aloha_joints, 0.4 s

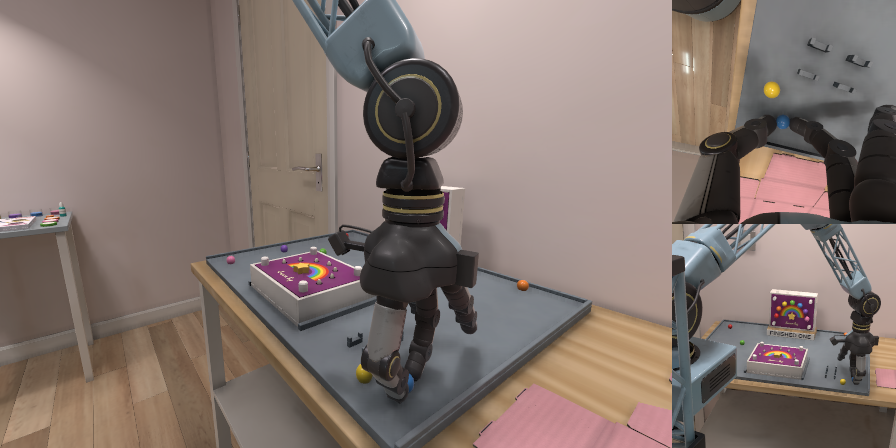R joints 11 59 -19 92 31 34 -74, 720 -289 38, 2 1 -100, 89 46 2, 16, tips 0 -22 176, 30 119 162, 0 17 178, -30 122 159. Torso joints 612. Camera 521 -548 280, 39 90 -22, 92 -40 -1
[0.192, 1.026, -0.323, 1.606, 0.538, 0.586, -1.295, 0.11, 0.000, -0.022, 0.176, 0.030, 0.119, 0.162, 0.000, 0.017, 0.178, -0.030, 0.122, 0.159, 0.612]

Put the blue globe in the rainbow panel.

[0.159, 0.981, -0.337, 1.635, 0.532, 0.603, -1.272, 0.00, 0.000, -0.018, 0.175, 0.030, 0.116, 0.163, 0.000, 0.011, 0.176, -0.030, 0.113, 0.166, 0.613]
